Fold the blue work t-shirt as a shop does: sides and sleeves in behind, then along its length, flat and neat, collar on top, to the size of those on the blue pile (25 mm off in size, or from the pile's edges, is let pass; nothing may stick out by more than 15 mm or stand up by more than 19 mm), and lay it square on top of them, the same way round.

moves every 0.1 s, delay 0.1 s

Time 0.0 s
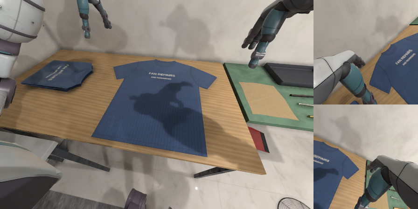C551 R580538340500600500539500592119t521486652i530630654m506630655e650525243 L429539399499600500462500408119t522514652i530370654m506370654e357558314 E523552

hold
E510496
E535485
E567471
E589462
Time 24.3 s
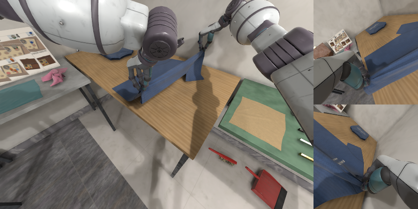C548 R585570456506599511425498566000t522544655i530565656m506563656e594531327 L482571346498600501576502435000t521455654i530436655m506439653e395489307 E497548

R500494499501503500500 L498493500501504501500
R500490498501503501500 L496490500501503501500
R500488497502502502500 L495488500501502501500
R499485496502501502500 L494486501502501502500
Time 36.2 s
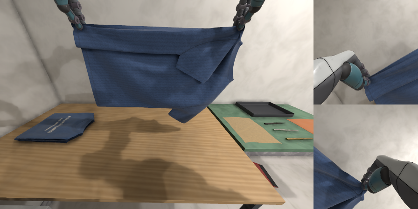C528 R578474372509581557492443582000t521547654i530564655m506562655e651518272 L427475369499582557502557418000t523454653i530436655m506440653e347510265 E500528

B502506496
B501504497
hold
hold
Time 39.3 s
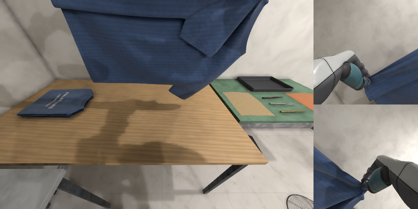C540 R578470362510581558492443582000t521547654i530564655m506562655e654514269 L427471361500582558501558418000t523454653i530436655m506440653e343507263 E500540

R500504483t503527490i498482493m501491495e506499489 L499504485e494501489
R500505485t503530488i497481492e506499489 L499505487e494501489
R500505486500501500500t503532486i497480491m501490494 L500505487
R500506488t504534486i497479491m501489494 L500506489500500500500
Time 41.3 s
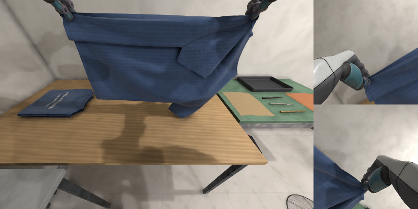C540 R578493363510581557493443582000t520548654i530563655m505562655e660523260 L427494363499582557500557418000t523454653i530436655m506440653e338516257 E500540

R500509515 L500508516
R500509515 L500509515
R500509515 L500509515
R500509515 L500509515
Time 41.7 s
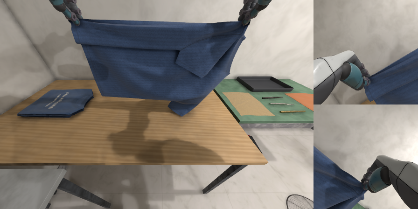C540 R578497370510581557493443582000t520548654i530563655m505562655e659525263 L427498371499582557500557418000t523454653i530436655m506440653e339518260 E500540

R500509515 L500510515e501501503
R500509515e498501504 L500509515
R501509514 L500508514
R501508514t503518494i499488496 L500509514
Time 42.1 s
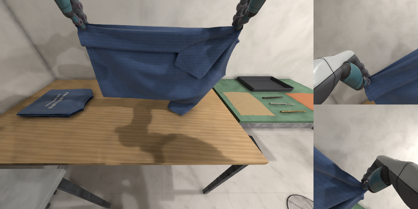C540 R578500377510581557493443582000t520548654i530563655m505562655e658526265 L427501377499582557500557418000t523454653i530436655m506440653e341518262 E500540

R500509515t503517494 L499509515
R500509516 L499508516
R500509515 L500509515
R500509515 L501509515
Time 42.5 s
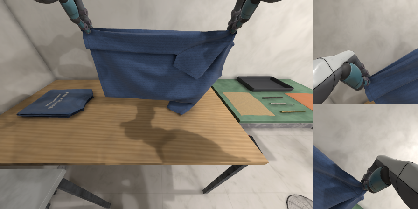C540 R578504384510581557493443582000t520547654i531562655m505561655e657528268 L427505384499582557500557418000t523454653i530436655m506440653e342520265 E500540

R500509515 L500508515
R500509514 L499508514
R500508513 L500508513
R500505511 L500506511
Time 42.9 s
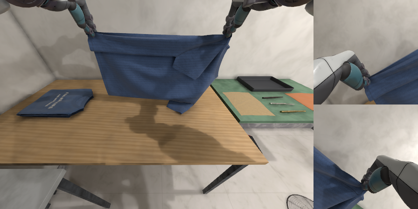C540 R578508390510581557493443582000t520547654i531562655m505561655e655530271 L427509390499582557500557418000t523454653i530436655m506440653e343521269 E500540

R500504508 L500505509e501500502
R500504506 L500504506e501497501
R501503504 L500502504e500501501
R501501502500500500500 Le500500500
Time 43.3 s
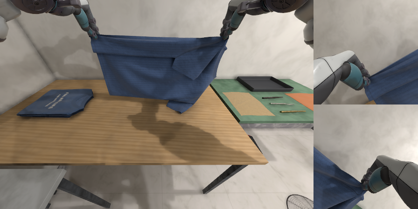C540 R578511394510581558493443582000t520547654i531562655m505561655e654531273 L427512394499582557500557418000t523454653i530436655m506440653e344522270 E500540

hold
hold
hold
hold
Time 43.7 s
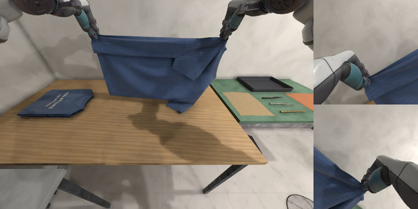C540 R578511394510581557493443582000t520547654i531562655m505561655e654531273 L427512394499582557500557418000t523454653i530436655m506440653e344522271 E500540

hold
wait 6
R500502502 L500502503
R500504505 L500504505
R500507509 L500507509
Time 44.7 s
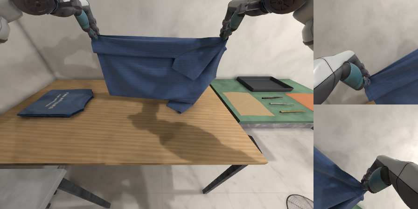C540 R579511395510581557493443582000t520547654i531562655m505561655e654531273 L427512395499582557500557418000t523454653i530436655m506440653e345522271 E500540

R500509512 L500509512
R500512515 L500512515
R500515517e496503506 L500514517
R500515518 L500515518
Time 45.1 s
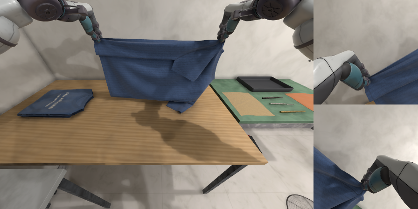C540 R579515400510581557493443582000t520547654i531562655m505561655e653533275 L427516400499582557500557418000t523454653i530436655m506440653e346524273 E500540

R500514518t502520494m501494497 L500514518
R500514518t502518494 L500513518
R500513518 L500513518
R500514518 L500514518
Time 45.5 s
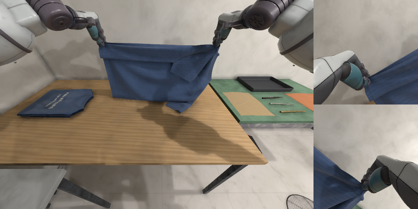C540 R578521408510581557493443582000t520547654i531562655m505561655e650535278 L427522408499582557500557418000t523454653i530436655m506440653e348526277 E500540

R500514518 L500514518e504503506
R500514518 L500514518
R500514518 L500513518
R500515518 L500514518
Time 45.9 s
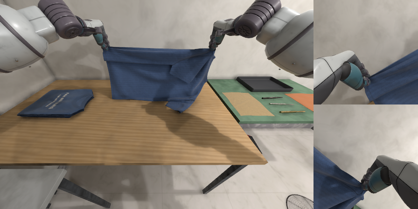C540 R578528416510581557493443582000t520547654i531562655m506561655e648538282 L427529416499582557500557418000t523454653i530436655m506440653e351529281 E500540

R501513518 L499513518
R500513518e494502508 L500514518
R500513518 L500513518e507504509
R500512518t502520494 L500513518e506502507
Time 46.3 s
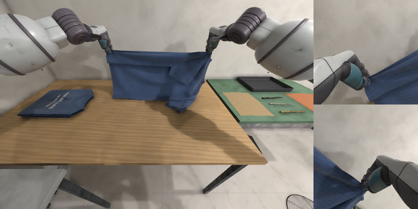C540 R579534424510581557493443582000t520547654i531562655m506561655e645540286 L427535424499582557500557418000t523454653i530436655m506440653e354531285 E500540

R500512518t502519494 L500511518
R501514518t502518494 L500514518
R501514519 L500514519
R500513519 L500514519
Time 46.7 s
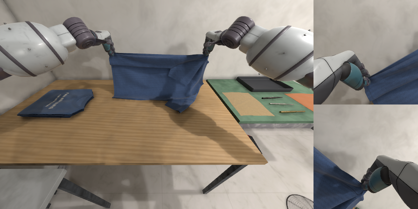C540 R579540432510581557493443582000t520547654i531562655m506561655e641542290 L427541432499582557500557418000t523454653i530436655m506440653e358533290 E500540

R500512518 L499512518
R499511516 L500510516
R500509513 L500509513
R501507510 L500507510e504500504
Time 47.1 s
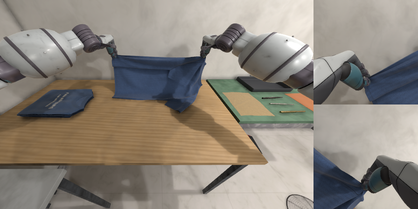C540 R578545440510581557493443582000t520547654i531562655m506561655e637545294 L427546440499582557500557418000t523454653i530436655m506440653e362536294 E500540

R500504506 L500504507
R500501503
hold
hold
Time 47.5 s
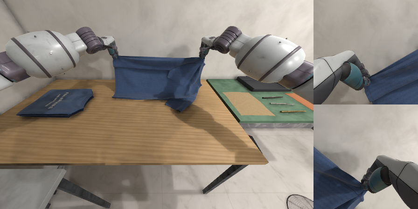C540 R578547443510581557493443582000t520547654i531562655m506561655e635545295 L427548443499582557500557418000t523454653i530436655m506440653e363535295 E500540

L500500500
hold
hold
hold
hold
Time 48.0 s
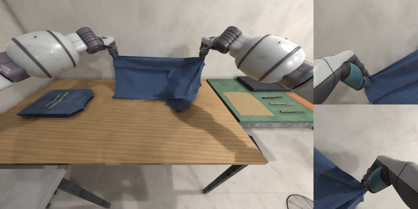C540 R579546443510581557493443582000t520547654i531562655m506561655e635545296 L427548443499582557500557418000t523454653i530436655m506440653e363535296 E500540

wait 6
R500500502 L499500502
R500499505 L500499505
R500499508e496495504 L500499508
R500498510 L500498510
